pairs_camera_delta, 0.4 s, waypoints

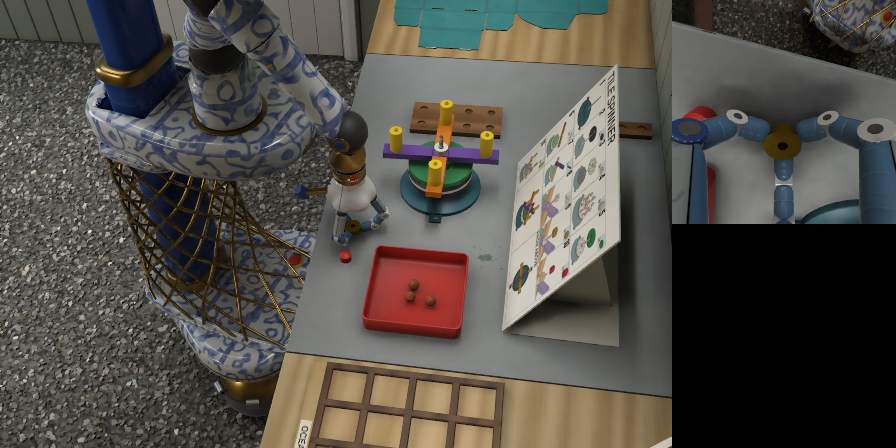R 34 13 1654, 6 68 73, 46 -67 58, 26, tips 0 -22 132, 18 10 132, -18 10 131. Base. Camera 1228, -7 -67 -73

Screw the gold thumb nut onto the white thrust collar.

position x=-4 y=-34 z=-37 rotation rx=-0.8 ry=-6.0 rz=-6.7 grip=-15 thumb thumb_x=+0 thumb_y=+7 thumb_z=-3 index index_x=-11 index_y=-7 index_z=-7 middle middle_x=+10 middle_y=-6 middle_z=-7 | base forward=+0 left=+0 turn_left=+0.0
